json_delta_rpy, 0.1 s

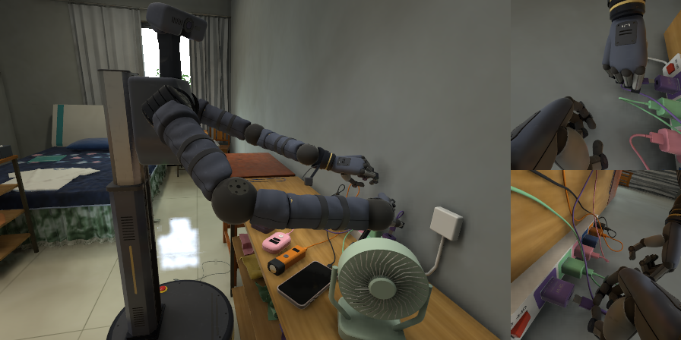R 698 -364 112, 91 8 -41, -7 100 4, 0, tips 16 37 106, 19 51 108, 6 45 63, -10 44 56, -22 42 51. L 685 -231 176, 77 4 -64, -42 78 -46, 10, tips 17 -30 106, 17 -65 108, 6 -44 74, -10 -40 66, -21 -39 60. Base. Camera 182 -942 442, 17 95 -28, 99 -17 3

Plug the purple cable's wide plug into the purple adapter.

{"right": {"position": {"x": 0.1, "y": 0.0, "z": -0.9}}, "left": {"grip": 0.11}}
